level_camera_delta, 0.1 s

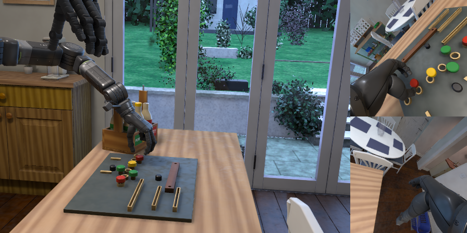R -170 34 661, 0 100 0, 85 0 -53, 96, tips 15 -12 123, 21 106 124, 4 106 125, -13 107 122, -28 104 102. L -112 431 1302, 0 100 0, -96 0 30, 38, tips 15 -21 124, 24 -73 125, 6 -74 125, -10 -40 66, -22 -39 60. Base. Camera 494, 1 23 97, 100 -4 0

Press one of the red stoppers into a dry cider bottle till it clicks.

R500500500t500500500 L500514501500500500493t500495500i500503500m500505500r500499500l500500500 B500500500
